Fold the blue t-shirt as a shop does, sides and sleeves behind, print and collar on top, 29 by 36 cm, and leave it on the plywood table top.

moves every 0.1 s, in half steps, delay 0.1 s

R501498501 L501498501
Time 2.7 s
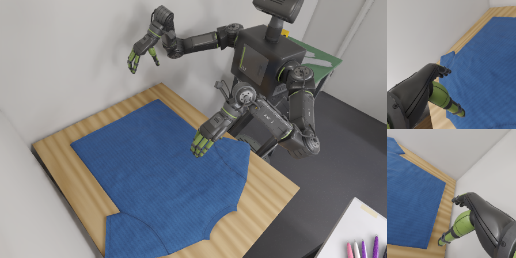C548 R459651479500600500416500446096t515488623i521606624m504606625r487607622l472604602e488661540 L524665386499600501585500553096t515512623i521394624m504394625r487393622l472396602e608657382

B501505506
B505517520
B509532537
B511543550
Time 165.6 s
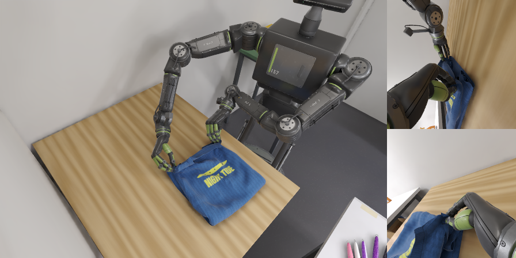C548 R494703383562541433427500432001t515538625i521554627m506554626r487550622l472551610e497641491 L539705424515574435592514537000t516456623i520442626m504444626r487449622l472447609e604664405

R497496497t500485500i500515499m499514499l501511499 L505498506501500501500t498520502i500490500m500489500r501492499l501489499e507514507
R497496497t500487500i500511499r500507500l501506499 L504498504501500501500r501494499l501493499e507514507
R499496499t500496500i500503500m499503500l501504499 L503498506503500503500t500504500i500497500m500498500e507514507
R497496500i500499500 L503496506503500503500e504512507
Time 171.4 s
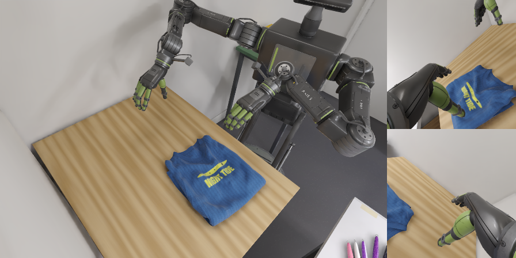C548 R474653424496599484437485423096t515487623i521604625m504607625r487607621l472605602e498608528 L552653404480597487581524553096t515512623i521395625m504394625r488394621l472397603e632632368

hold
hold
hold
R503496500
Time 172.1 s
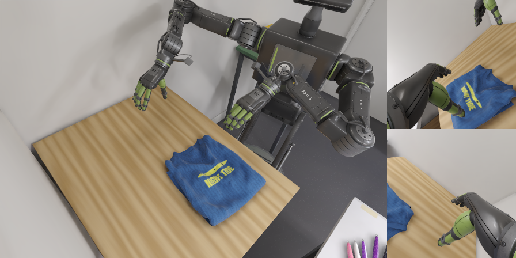C548 R474653424496599484437485423096t515487623i521604625m504607625r487607621l472605602e498608528 L552653404480597487581524553096t515512623i521395625m504394625r488394621l472397603e632632368

hold
hold
hold
hold
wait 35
done
